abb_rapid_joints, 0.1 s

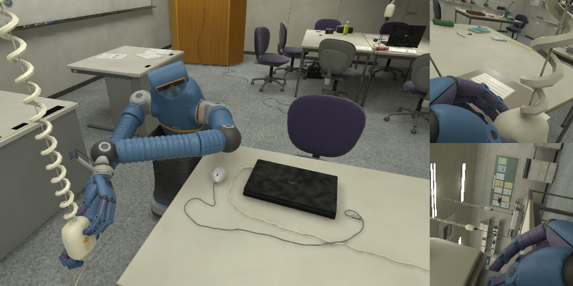R joints 94 0 -51 48 54 14 110, 1143 174 809, 23 79 57, 97 -20 -12, 12, tips 15 23 145, 18 63 143, 7 37 66, -9 36 58. L joints 133 27 -93 73 -139 79 -38, 1129 179 914, 79 -21 -58, -27 -96 -1, 54, tips 17 -12 146, 24 -81 142, 6 -81 142, -11 -77 137. Torso joints 34. Camera 1554 717 1525, -82 -27 -51, -32 95 1
T_ROB_R: MoveAbsJ [93.6,0.2,-50.5,48.2,53.8,13.7,109.5], vmax, fine, tool0;
T_ROB_R: g_MoveTo 11.9;
T_ROB_R: Set_thumb [14.8,23.3,145.5];
T_ROB_R: Set_index [17.8,63.3,142.8];
T_ROB_R: Set_middle [6.5,37.2,65.8];
T_ROB_R: Set_ring [-8.6,35.6,58.0];
T_ROB_L: MoveAbsJ [132.7,26.7,-92.6,72.8,-139.1,79.3,-38.2], vmax, fine, tool0;
T_ROB_L: g_MoveTo 54.2;
T_ROB_L: Set_thumb [17.4,-12.0,146.0];
T_ROB_L: Set_index [23.9,-80.9,142.3];
T_ROB_L: Set_middle [6.4,-81.4,142.5];
T_ROB_L: Set_ring [-11.4,-76.9,137.4];
Set_torso [34.3];

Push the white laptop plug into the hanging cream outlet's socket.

T_ROB_R: MoveAbsJ [93.6,0.1,-50.7,48.1,53.7,14.0,109.7], vmax, fine, tool0;
T_ROB_R: g_MoveTo 10.7;
T_ROB_R: Set_thumb [15.3,22.9,145.5];
T_ROB_R: Set_index [17.6,64.2,142.8];
T_ROB_R: Set_middle [6.5,37.4,66.6];
T_ROB_L: MoveAbsJ [132.5,27.0,-92.3,72.9,-138.5,78.7,-38.4], vmax, fine, tool0;
T_ROB_L: g_MoveTo 38.9;
T_ROB_L: Set_thumb [20.4,-40.5,145.4];
T_ROB_L: Set_index [21.5,-59.9,138.2];
T_ROB_L: Set_middle [6.2,-68.4,139.5];
T_ROB_L: Set_ring [-11.1,-73.7,137.0];
